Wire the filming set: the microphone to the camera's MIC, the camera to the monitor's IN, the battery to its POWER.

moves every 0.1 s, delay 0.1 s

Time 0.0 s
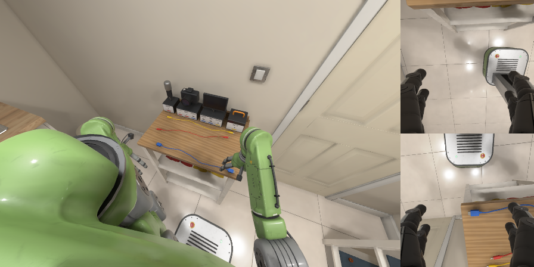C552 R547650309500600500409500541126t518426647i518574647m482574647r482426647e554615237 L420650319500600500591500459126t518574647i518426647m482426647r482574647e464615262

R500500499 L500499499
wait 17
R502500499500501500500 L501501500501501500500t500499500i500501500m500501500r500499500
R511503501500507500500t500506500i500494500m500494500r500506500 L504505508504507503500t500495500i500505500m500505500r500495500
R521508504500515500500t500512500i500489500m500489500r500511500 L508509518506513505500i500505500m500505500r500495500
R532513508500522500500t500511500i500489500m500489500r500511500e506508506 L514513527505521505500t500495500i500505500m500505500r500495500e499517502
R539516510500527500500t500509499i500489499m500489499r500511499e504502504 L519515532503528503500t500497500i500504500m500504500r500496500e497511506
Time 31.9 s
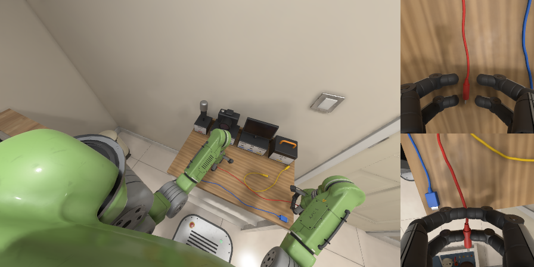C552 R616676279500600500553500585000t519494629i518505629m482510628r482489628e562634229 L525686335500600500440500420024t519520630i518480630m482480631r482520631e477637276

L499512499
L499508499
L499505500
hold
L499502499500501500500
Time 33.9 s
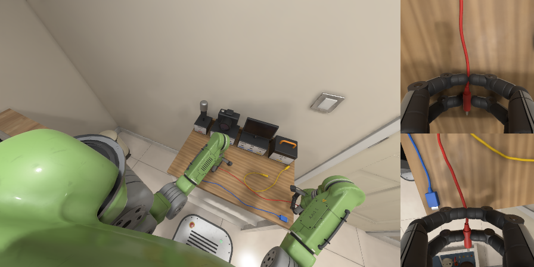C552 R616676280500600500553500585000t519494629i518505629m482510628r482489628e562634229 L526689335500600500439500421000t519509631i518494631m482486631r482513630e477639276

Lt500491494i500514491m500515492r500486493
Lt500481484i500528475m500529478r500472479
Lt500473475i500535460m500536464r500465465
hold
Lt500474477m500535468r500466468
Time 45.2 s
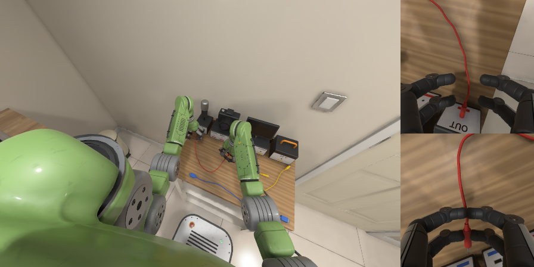C553 R542677344492600503428492569000t519494629i518505629m482510628r482489628e552627265 L494670369516599494403517519034t518525630i518475631m482475630r482525630e472622301

R472507529508476507500 L494498449496468506500
R478506525507481505500 L496500450496468506500
R488503521505488503500e498496511 L500501451497467506500e494503457
R499501519503494502500e501489518 L505503452498467506500e494504458
R505499514 L508504454498468505500e493505463
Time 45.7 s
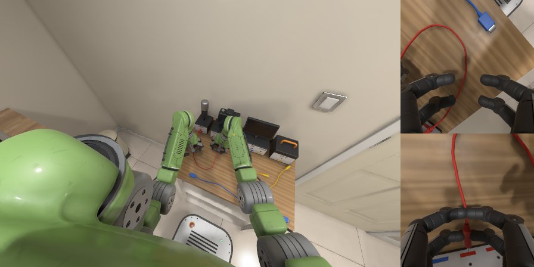C553 R530680359482598508411480540000t519494629i518505629m482510628r482489628e550623276 L492669344509600497408507461034t518525630i518475631m482475630r482525631e469628276

R505498507 L510505455499468505500e491504465
L511506456499468505500e489504468
L511506458500469504500
L510505464500473503500
L508504472500479502500e489501485
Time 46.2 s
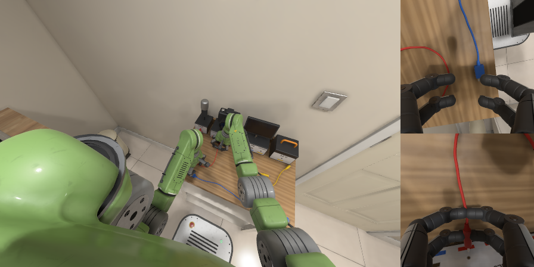C552 R532679362481598508410479539000t519494629i518505629m482510628r482489628e550620280 L497671322502600500444501417034t518525630i518475631m482475630r482525631e463630258

L505503482500487501500
L502501491500494501500
hold
hold
L500500499
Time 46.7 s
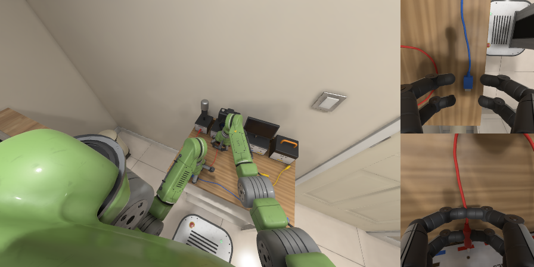C552 R532680362481598508410479539000t519494629i518505629m482510628r482489628e550620280 L499672316500600500458500409034t518525630i518475631m482475630r482525631e460631253

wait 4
L501500499
hold
hold
L501499499
hold
hold
R502499504499502500500
R503499508499504501500
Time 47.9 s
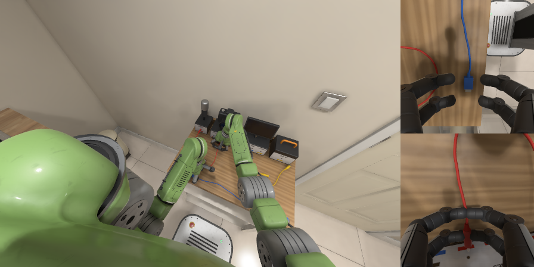C552 R532680362481598508410479539000t519494629i518505629m482510628r482489628e550620280 L499673316500600500458500409034t518525630i518475631m482475630r482525631e460632253

R503499506
hold
hold
hold
hold
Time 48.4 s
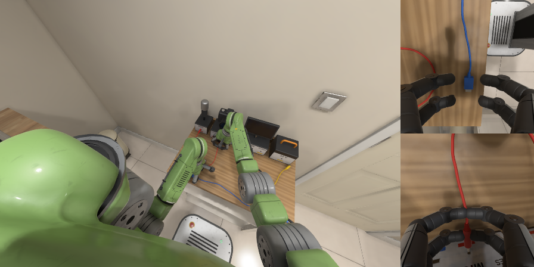C553 R532680364480598508412479543000t519494629i518505629m482510628r482489628e550618282 L499673316500600500458500409034t518525630i518475631m482475630r482525631e460632253

hold
hold
R501499501
R502499503
R502499504
R502499503
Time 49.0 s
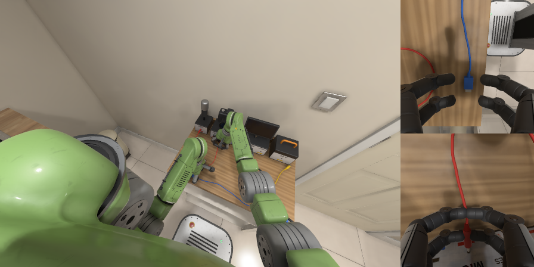C552 R533680366480598508412479543000t519494629i518505629m482510628r482489628e551617284 L499673316500600500458500409034t518525630i518475631m482475630r482525631e460632253

R503499503
R503499504
R503499505
R504499505
R504499505
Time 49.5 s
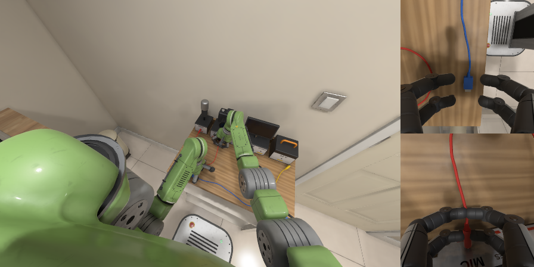C552 R534680368480598508412479543000t519494629i518505629m482510628r482489628e551615286 L499673316500600500458500409034t518525630i518475631m482475630r482525631e460632253

R504498506
R505499507
R505499507
hold
hold
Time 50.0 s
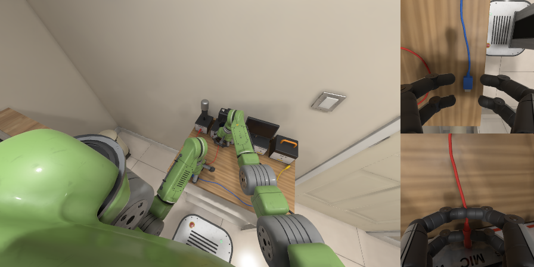C552 R534680370480598508412479543000t519494629i518505629m482510628r482489628e552613289 L499673317500600500458500409034t518525630i518475631m482475630r482525631e460632254

hold
R503499504
R502499501
R501499499
R500499497
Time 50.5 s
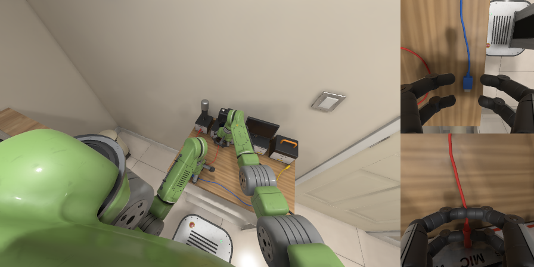C552 R534680369480598508412479543000t519494629i518505629m482510628r482489628e552614288 L499673317500600500458500409034t518525630i518475631m482475630r482525631e460632254

hold
hold
hold
hold
hold
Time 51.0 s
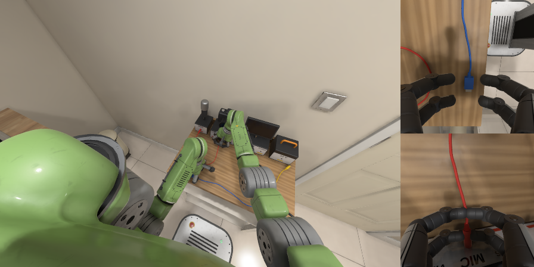C553 R534679368481598508412479542000t519494629i518505629m482510628r482489628e551615286 L499673316500600500458500409034t518525630i518475631m482475630r482525631e460632253

Ri500466464m500466468
Rt499517486i500474476m500473479r500528479
Rt499501496i500494493m500491494r500510494
Rt500489501i500511501m500506502r500495502
Rt500488501i500514501m500508502r500492502
R500500498t500488502i500515502m500509502r500492502
